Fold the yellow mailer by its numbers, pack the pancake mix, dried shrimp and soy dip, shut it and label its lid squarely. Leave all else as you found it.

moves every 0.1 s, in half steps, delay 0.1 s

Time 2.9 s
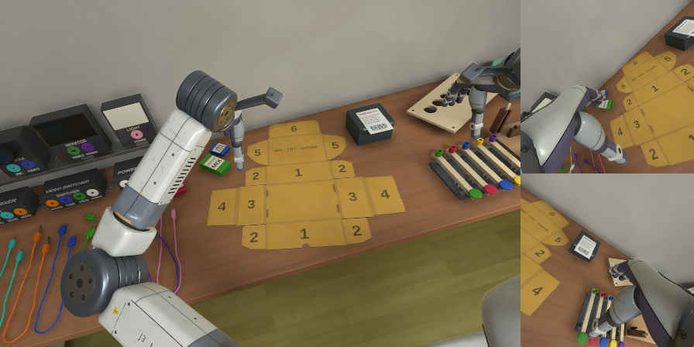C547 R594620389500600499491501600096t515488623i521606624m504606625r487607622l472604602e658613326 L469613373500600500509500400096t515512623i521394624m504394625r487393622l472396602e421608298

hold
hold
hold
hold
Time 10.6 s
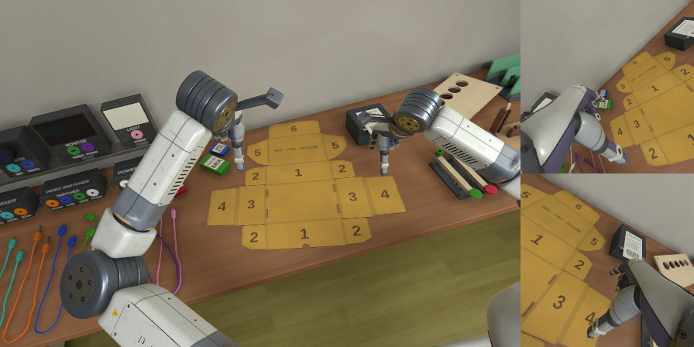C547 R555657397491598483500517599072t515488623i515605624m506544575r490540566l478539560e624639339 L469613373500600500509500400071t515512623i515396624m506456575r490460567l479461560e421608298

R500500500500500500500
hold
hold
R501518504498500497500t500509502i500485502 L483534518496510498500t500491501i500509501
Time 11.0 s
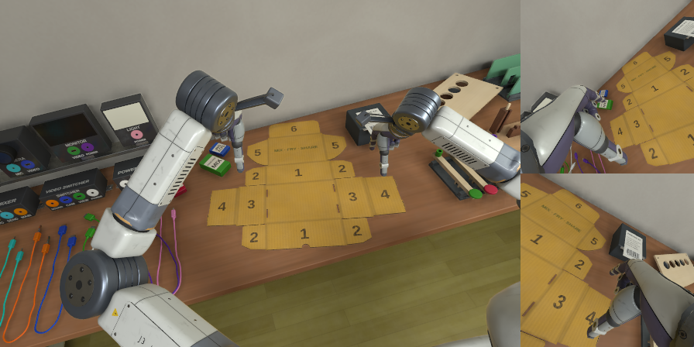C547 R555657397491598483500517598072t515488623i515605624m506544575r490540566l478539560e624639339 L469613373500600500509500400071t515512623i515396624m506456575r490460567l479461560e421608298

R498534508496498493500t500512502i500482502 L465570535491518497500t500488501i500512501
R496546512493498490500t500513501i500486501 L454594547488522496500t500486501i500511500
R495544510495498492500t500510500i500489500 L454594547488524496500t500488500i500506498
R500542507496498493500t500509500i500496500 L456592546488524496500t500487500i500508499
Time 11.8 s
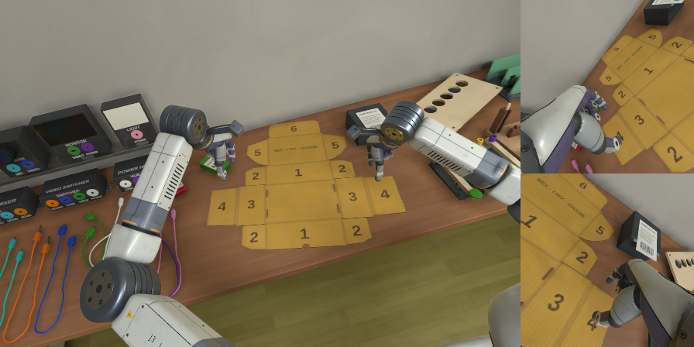C547 R555671399499597477500523597039t515509625i515582626m506544574r490540566l478539560e620642338 L454644388503599484480485403032t515486625i515421625m506456573r490460565l479461559e422620298

R499530503499500498500t500501499 L460590545489522498500t500502500i500498500m500500501r500500501l500500501e531520537
R499526503t500501499m500500501r500500501l500500501 L460590545489522498500e540516546
R500522500i500501500 L461586542491520497500e545514547
R499518498 L471580533493516497500
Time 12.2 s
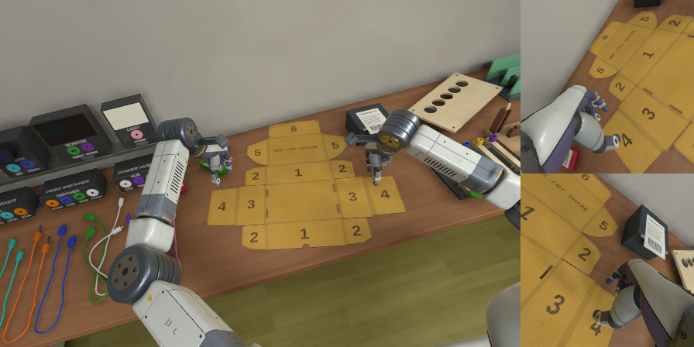C547 R555677400500597476500524597034t515513624i515580626m506543574r490540566l479539560e620645338 L445664398503597475464478410033t515486625i515420625m506456574r490460566l478461559e431625308

R501514497 L480574520494510499500
R500512500 L489562509498506501500
R500510500 L495550503
R500510500 L498536501
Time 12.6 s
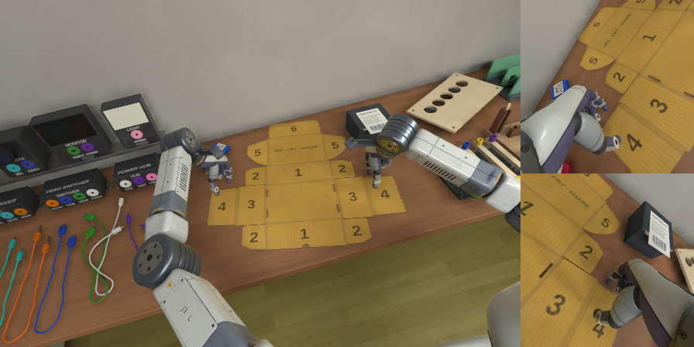C547 R555679400500597476500524597033t515513624i515579626m506544575r490540566l479539560e620646337 L443676400502596472459476412033t515486625i515420625m506456574r490460566l478461560e436628313

R501514497i500501500 L500528500
L500516500
Ri500502500
R500514500496500498500
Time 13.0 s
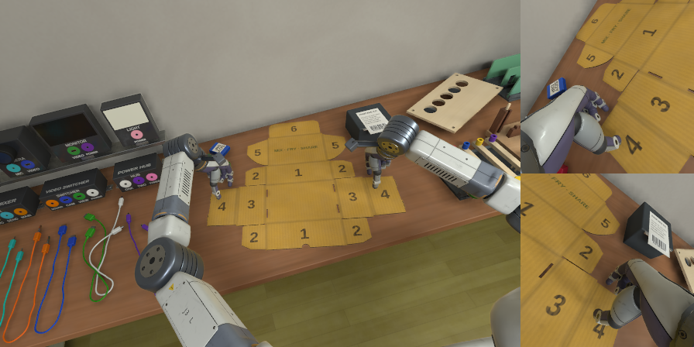C547 R555679399499597478500522597033t515513624i515580625m506544575r490540566l479539560e620646337 L443679400502596474459477412033t515486625i515421625m506456574r490460566l478461560e436630312

Li500498501
Li500497501
R501510494 L498510494
R502506484 L499506484
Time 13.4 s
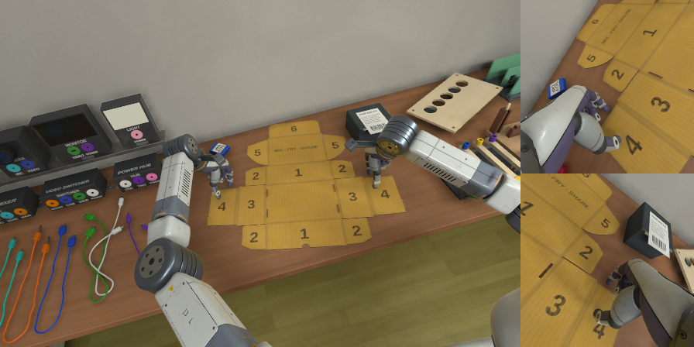C547 R555679400500597478500522597033t515513624i515580625m506544575r490540566l479539560e620646337 L443679400503597474459478412033t515487625i515421626m506456574r490460566l478461560e436630312

R502504475497498499500 L501504466496498501500i500497500
R507504467497494499500 L506504443496494501500
R510502460497492499500 L510504427497492499500
R510502457496490498500i501498500 L511504419497490499500i501502500
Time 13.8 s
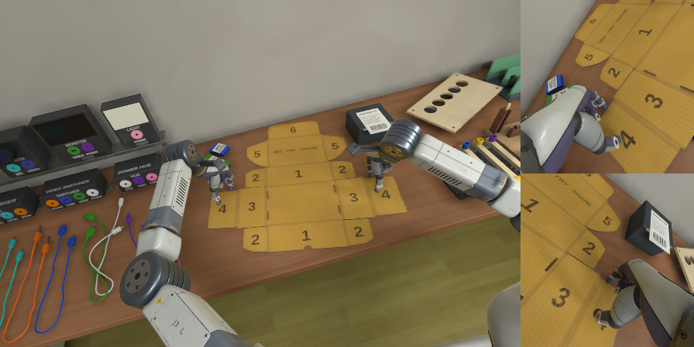C547 R556679395500597478497522597035t515513624i515583625m506544575r490540566l479539560e622648336 L444679393503596474461477411035t515487625i515417626m506456574r490460566l478461560e430632306

R510502457497490499500 L511502419497490499500e446494425
R510502460497490499500i501498500 L511502419497490499500i500503500
R510502460497490499500i500498500e528504489 L513502417497490499500i500503500
R509502458499490498500e528502489 L513502417497490499500
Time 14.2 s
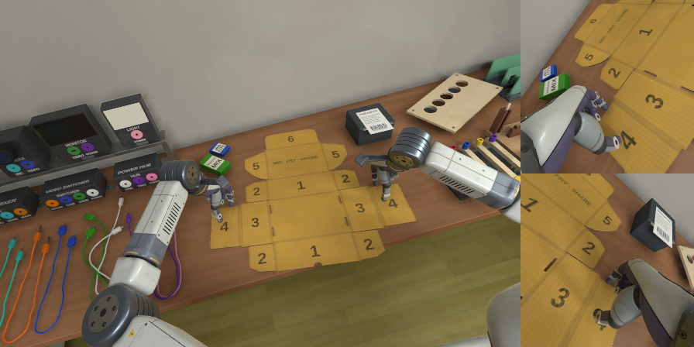C547 R558679385502597477490523597034t515513624i516581625m506544575r490540566l479539560e629650333 L446679375505596474468477408035t515487625i515419625m506456574r490460566l478461560e417631286

R509502458500490500500i500498500 L513502417497490499500i500502500
R507502460498490501500 L512502420497490499500i500502500
R508502461497490499500 L512502420497490499500
R506502462499490498500 L512502423499490498500
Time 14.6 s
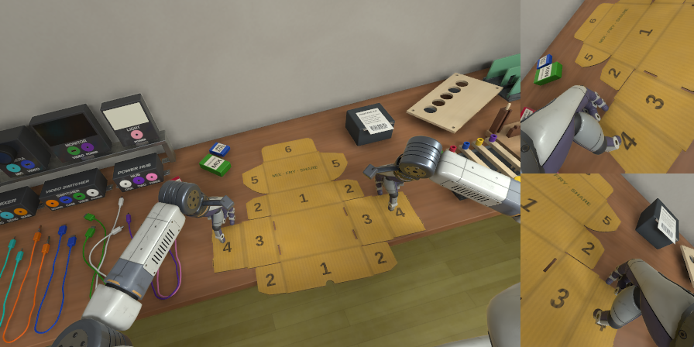C547 R559679378503597477484523596034t515513624i515580625m506544575r490540566l479539560e633651331 L449679361507596474474476406034t515487625i515420625m506456574r490460566l478461560e412628275

R506502462499490498500 L513502425500490500500
R506502462500492500500i499499500 L512502427498492501500
R508502464498494501500 L511502440497494499500
R508502468 L508502454
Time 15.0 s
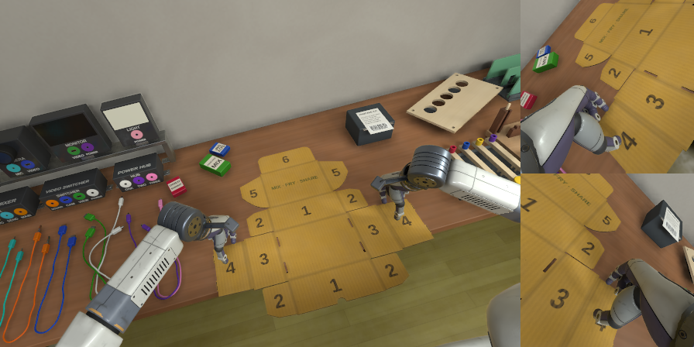C547 R561679371505597478478523595034t515513624i515580625m506544575r490540566l479539560e637652328 L451679346508596474480476405034t515487625i515420625m506456574r490460566l478461560e408623262

R504488481497498499500i500499501 L505488475
R499462498 L499462496
R497428509i501500500 L498430508500500500500i501500500
R498404508500500500500e491438534 L498404508i500499500
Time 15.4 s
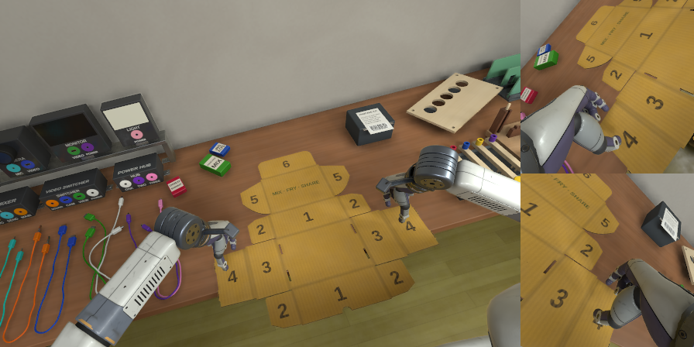C547 R561672368506597477477524594033t515513624i515579626m506544575r490540566l479539560e638650329 L452672342509596474481476405033t515487625i515421625m506456574r490460566l478461560e407619257

R499412503e504432531 L501412504
R501450502i500501500e505454518 L500450500
L500486500
hold
